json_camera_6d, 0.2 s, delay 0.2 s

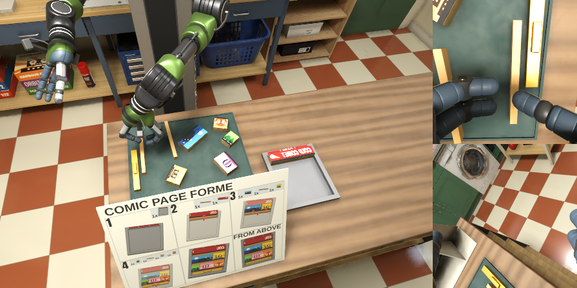R -442 -126 713, -22 98 1, -70 -16 69, 126, tips 0 -75 146, 12 74 147, -12 74 147. L -229 -5 850, -6 66 75, -99 8 -14, 13, tips 0 16 129, 12 -14 131, -12 -14 131. Base. Camera 794, 4 -56 -83
{"right": {"position": [-0.442, -0.126, 0.713], "rotation": [-0.677, -0.147, -0.721, -0.703, -0.161, 0.693], "gripper": 0.126, "thumb": [0.000, -0.075, 0.146], "index": [0.012, 0.074, 0.147], "middle": [-0.012, 0.074, 0.147]}, "left": {"position": [-0.229, -0.005, 0.850], "rotation": [0.157, 0.750, -0.642, -0.986, 0.082, -0.144], "gripper": 0.013, "thumb": [0.000, 0.016, 0.129], "index": [0.012, -0.014, 0.131], "middle": [-0.012, -0.014, 0.131]}, "base": [0.000, 0.000, 0.000]}

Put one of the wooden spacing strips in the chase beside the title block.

{"right": {"position": [-0.443, -0.126, 0.713], "rotation": [-0.677, -0.147, -0.721, -0.703, -0.161, 0.693], "gripper": 0.126, "thumb": [0.000, -0.075, 0.146], "index": [0.012, 0.074, 0.147], "middle": [-0.012, 0.074, 0.147]}, "left": {"position": [-0.250, 0.004, 0.862], "rotation": [0.225, 0.811, -0.540, -0.974, 0.191, -0.119], "gripper": 0.013, "thumb": [0.000, 0.015, 0.130], "index": [0.012, -0.014, 0.131], "middle": [-0.012, -0.014, 0.131]}, "base": [0.000, 0.000, 0.000]}
